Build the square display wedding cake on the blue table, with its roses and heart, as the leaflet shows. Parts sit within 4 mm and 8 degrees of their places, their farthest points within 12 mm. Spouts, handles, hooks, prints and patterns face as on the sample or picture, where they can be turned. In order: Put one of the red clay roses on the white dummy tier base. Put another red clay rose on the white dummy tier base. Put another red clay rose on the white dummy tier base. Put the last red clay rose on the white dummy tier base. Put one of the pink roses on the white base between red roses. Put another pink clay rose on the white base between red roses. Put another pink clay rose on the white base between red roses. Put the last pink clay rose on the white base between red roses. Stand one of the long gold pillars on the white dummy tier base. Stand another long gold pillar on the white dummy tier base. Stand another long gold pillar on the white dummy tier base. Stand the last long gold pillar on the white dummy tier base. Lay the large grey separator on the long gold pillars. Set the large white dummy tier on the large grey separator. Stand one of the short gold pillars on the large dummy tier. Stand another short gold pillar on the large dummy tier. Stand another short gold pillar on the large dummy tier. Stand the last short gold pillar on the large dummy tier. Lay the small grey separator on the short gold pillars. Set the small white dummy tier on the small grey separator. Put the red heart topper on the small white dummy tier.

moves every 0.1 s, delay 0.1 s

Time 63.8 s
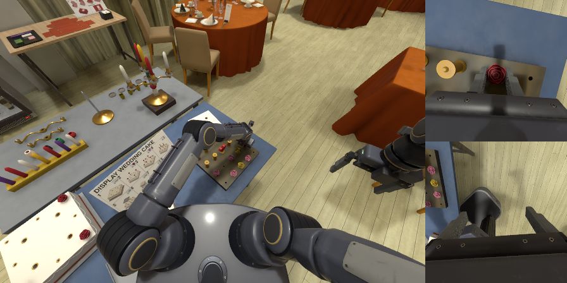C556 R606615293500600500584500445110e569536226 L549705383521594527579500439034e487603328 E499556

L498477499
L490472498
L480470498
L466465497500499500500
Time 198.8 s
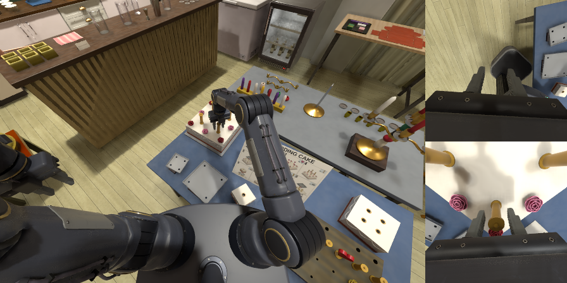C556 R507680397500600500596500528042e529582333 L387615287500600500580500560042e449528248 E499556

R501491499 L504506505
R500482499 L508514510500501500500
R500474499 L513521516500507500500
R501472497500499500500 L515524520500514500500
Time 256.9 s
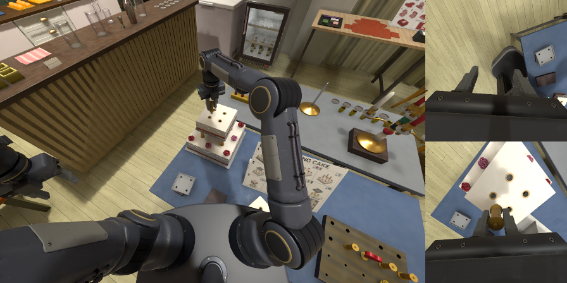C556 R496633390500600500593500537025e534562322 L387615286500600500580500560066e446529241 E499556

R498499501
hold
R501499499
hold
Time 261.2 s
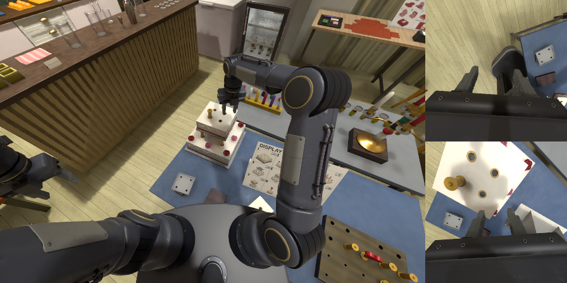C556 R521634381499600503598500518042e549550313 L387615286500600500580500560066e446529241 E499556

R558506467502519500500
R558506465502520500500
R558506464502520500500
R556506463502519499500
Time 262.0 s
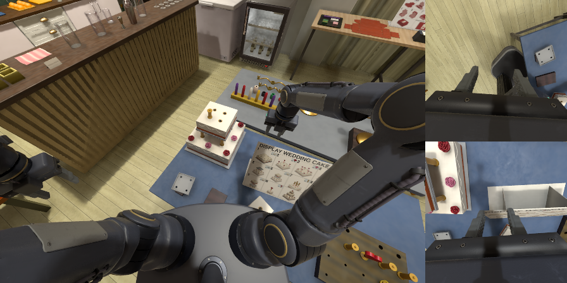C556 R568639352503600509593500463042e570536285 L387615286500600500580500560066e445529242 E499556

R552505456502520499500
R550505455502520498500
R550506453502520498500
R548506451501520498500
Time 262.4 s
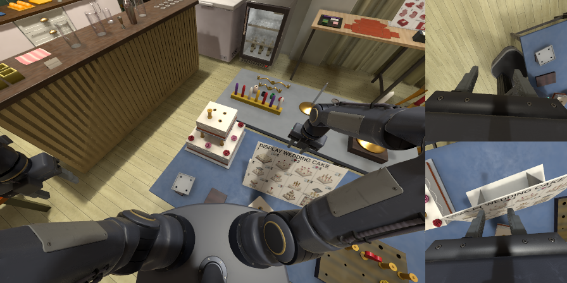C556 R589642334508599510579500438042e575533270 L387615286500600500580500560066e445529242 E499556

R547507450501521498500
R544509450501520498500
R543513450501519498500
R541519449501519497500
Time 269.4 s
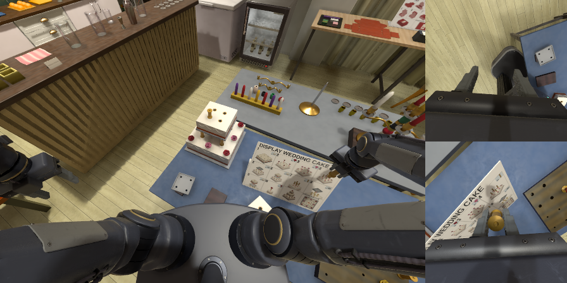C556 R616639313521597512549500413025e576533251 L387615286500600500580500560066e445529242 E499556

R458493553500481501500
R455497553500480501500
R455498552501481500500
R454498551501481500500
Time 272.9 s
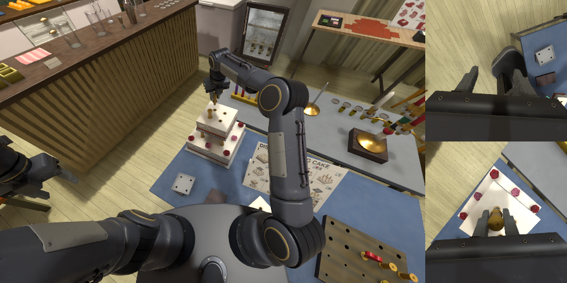C556 R501633408492597523595500530025e541564325 L387615286500600500580500560066e446529241 E499556

R501523498
R501520499
R501514499
R501510499
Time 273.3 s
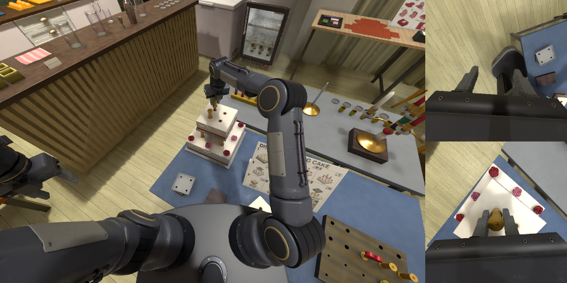C556 R501642407492597523595500530025e541566327 L387615286500600500580500560066e446529241 E499556

R501510499
R501510499
R501511499
R501510499
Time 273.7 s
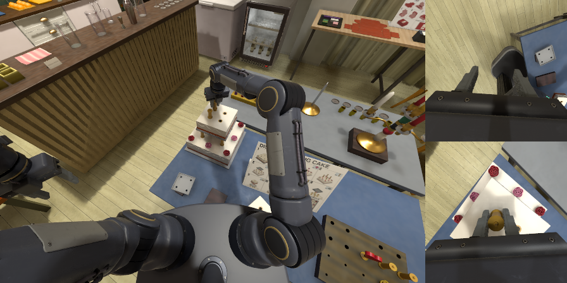C556 R501646408492597523595500530025e541567327 L387615286500600500580500560066e446529242 E499556

R501508499
R501505499
hold
hold
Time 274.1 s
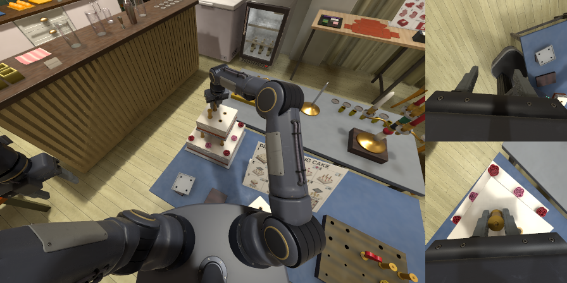C556 R501648408492597523595500530025e541568328 L387615286500600500580500560066e446529242 E499556

R501501499
R501500499500500499517
R501499499
hold
hold
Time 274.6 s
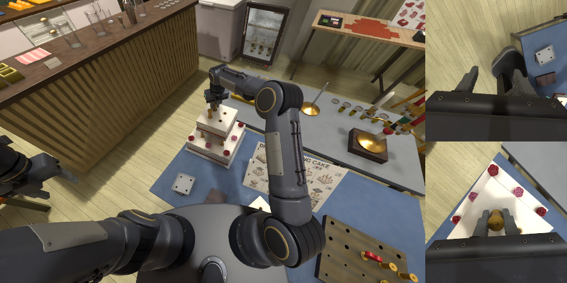C556 R501648408493597523595500530029e541568328 L387615286500600500580500560066e446529241 E499556

hold
hold
R501498499
R501490499
R501481499
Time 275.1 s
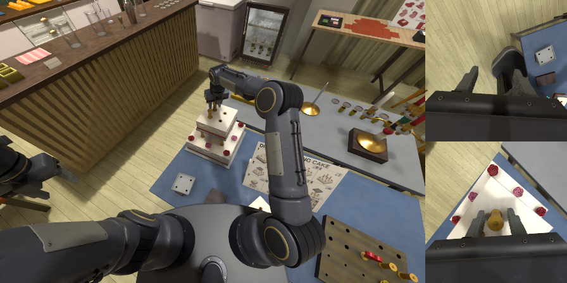C556 R501648407493597523595499530042e541568328 L387615286500600500580500560066e446529241 E499556

R500473499
R503470497
R512472488
R523477477500501500500
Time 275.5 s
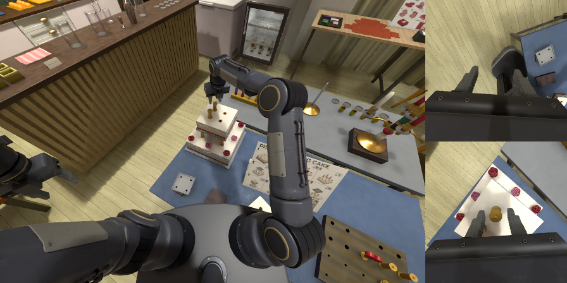C556 R502637407493597523595499530042e541564326 L387615286500600500580500560066e446529241 E499556

R536488465499506500500e531469474
R544496457498512500500
R549504452498516500500
R548507452498517500500
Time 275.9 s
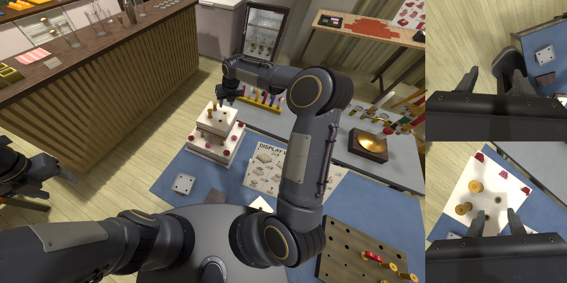C556 R517633392496597523598500519042e552551315 L387615286500600500580500560066e446529241 E499556

R548508452497517500500
R549507451497517500500
R547507452497517500500
R549507452497518500500
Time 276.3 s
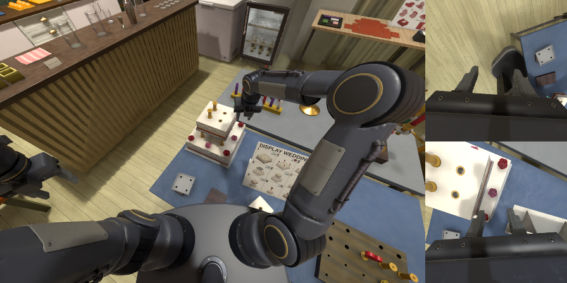C556 R537636373501598520600500495042e562541300 L387615286500600500580500560066e446529241 E499556

R547507453497517500500
R547507452498517500500
R548507452498517500500
R549507451498517500500
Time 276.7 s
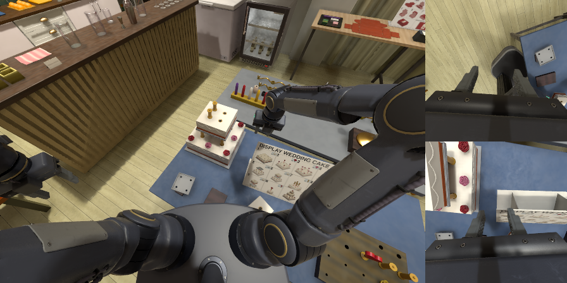C556 R557639353505598517595500470042e570536285 L387615286500600500580500560066e445529242 E499556

R547507452497517501500
R548507451497517501500
R546507453498517501500
R547508452498517501500
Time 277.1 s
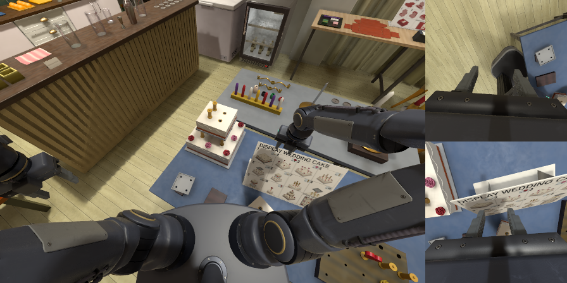C556 R576642334507599512585500448042e576533269 L387615286500600500580500560066e445529242 E499556

R546510453498517501500
R546513453498517501500
R545516454498517501500
R546519454498517501500
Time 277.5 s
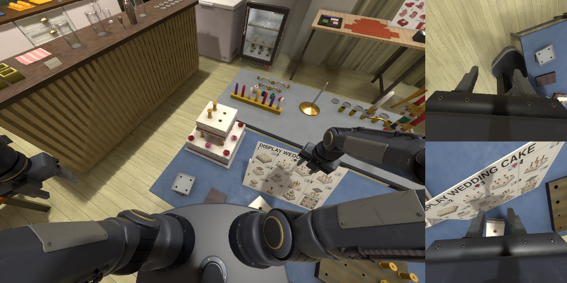C556 R595647315507599508570501429042e577533258 L387615286500600500580500560066e445529242 E499556

R544521456498516501500
R545522455498516501500
R544521456499516501500
R544522455499516501500
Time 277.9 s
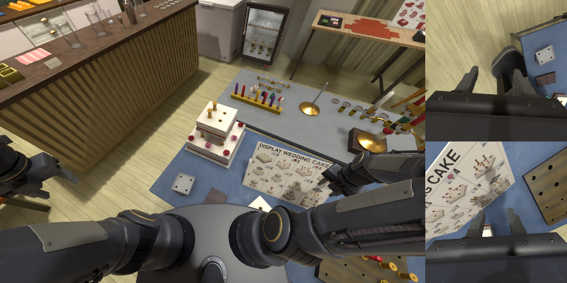C556 R614656296506600504551500414042e578533260 L387615286500600500580500560066e445529242 E499556

R544522455499516501500
R545522455499516501500
R544522456499516501500
R544522455499516501500
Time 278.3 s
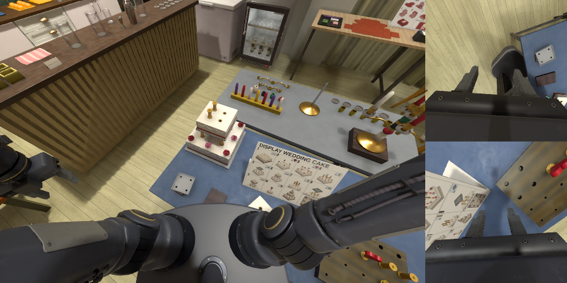C556 R632665278505600502530500405042e587539272 L387615286500600500580500560066e445529242 E499556

R543522456500516501500
R543522455500516502500
R544522455500517502500
R543521456500516501500
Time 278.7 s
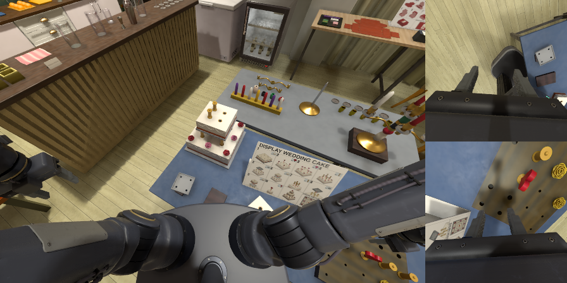C556 R650675259502600500507500400042e604551275 L387615286500600500580500560066e445529242 E499556

R543521456500516501500
R539520459500515501500
R534518464500510501500
R528515471
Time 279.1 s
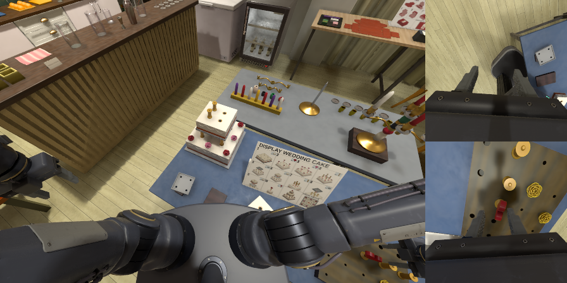C556 R668684242500600500485500401042e619568271 L387615286500600500580500560066e445529242 E499556

R520510480499501499500
R513506487
R506502494
R501500498
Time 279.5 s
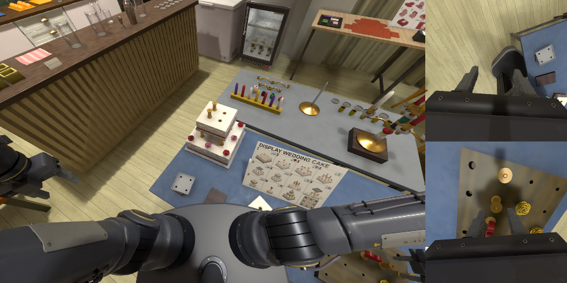C556 R675688234500600500483500401042e625578266 L387615286500600500580500560066e445529242 E499556

hold
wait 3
R498499501
hold
hold
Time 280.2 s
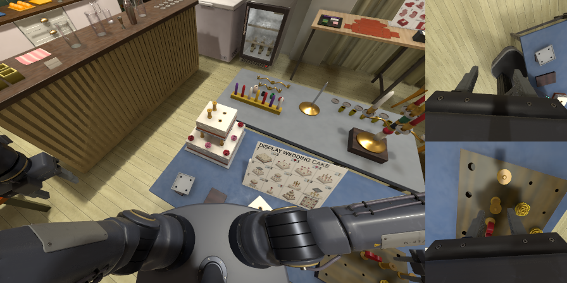C556 R675688234500600500483500401042e625578266 L387615286500600500580500560066e445529242 E499556

hold
R498507501
R498514501501500500500
R499517501
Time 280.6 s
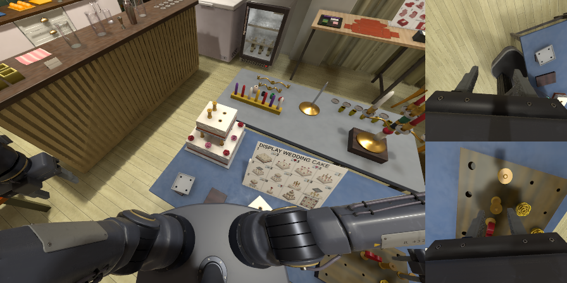C556 R675690235500600500483500401042e625579266 L387615286500600500580500560066e445529242 E499556

R500515499
R499514500
R499513500
R499512500
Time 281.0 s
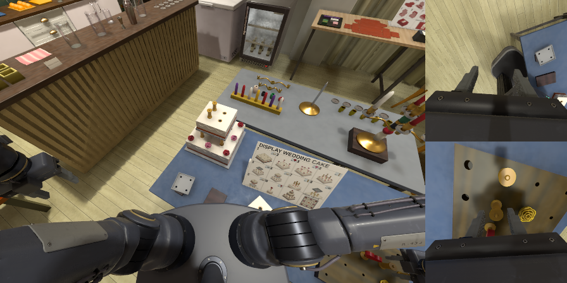C556 R675697235500600500483500401042e627583265 L387615286500600500580500560066e445529242 E499556

R499511500
R499511500
R499510500
R499507499
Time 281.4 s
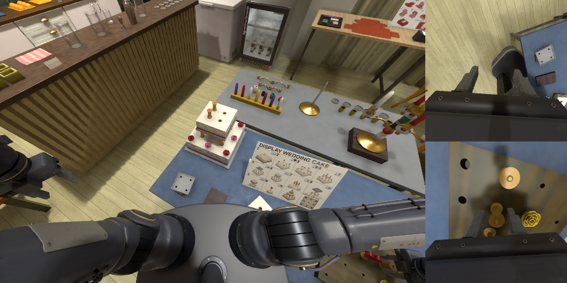C556 R675702235500600500483500401042e628587264 L387615286500600500580500560066e445529242 E499556

hold
R500499500
R500498501500500500480
R499499500
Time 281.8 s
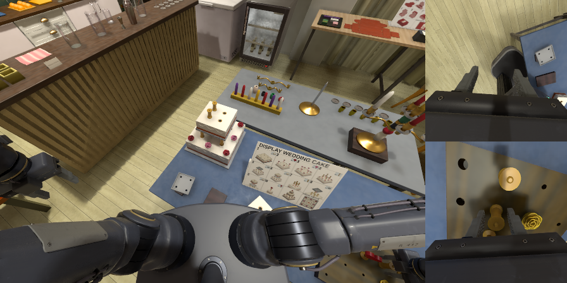C556 R675703235500600500483500401042e629589264 L387615286500600500580500560066e445529242 E499556

hold
hold
hold
hold
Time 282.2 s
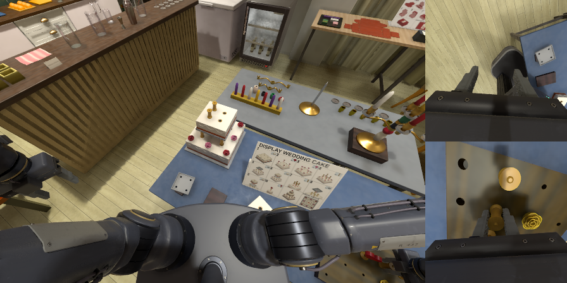C556 R675703235500600500483500401025e629589264 L387615286500600500580500560066e445529242 E499556

hold
R500499500500500500495
hold
R499499500
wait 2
R499495500
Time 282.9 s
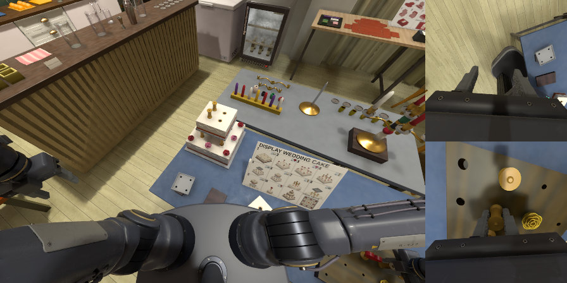C556 R675703235500600500483500401024e629589264 L387615286500600500580500560066e445529242 E499556

R499490500
R499483500
R499477501
R498469504
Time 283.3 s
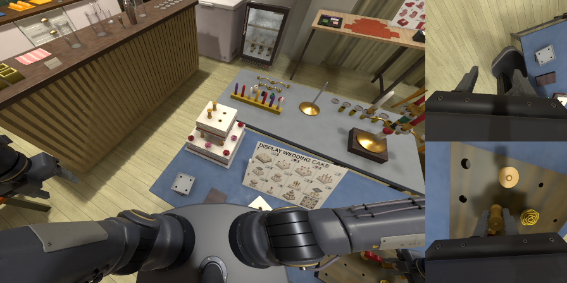C556 R675699235500600500483500401024e628586264 L387615286500600500580500560066e445529242 E499556

R495464509
R490456518
R485451527500499500500
R480453537500494500500
